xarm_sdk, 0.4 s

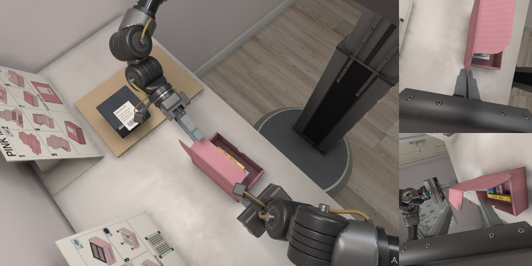R 506 -150 173, 0 91 -41, -7 -41 -91, 58. L 522 56 129, -1 -42 -91, -100 -3 2, 1. Base. Camera 658 107 864, -22 -34 -91, -74 67 -7
right.set_servo_cartesian([506.1, -149.8, 173.3, -114.4, 3.6, -1.5])
right.set_gripper_position(450)
left.set_servo_cartesian([522.2, 56.4, 129.4, 178.6, -25.0, -88.0])
left.set_gripper_position(12)
base.move(0.0, 0.0, 0.0)

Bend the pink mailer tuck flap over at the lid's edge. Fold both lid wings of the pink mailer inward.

right.set_servo_cartesian([507.2, -200.9, 195.1, -120.4, -4.5, 8.6])
right.set_gripper_position(419)
left.set_servo_cartesian([522.0, 56.1, 129.8, 178.7, -25.0, -88.0])
left.set_gripper_position(24)
base.move(-0.2, 0.0, 0.0)
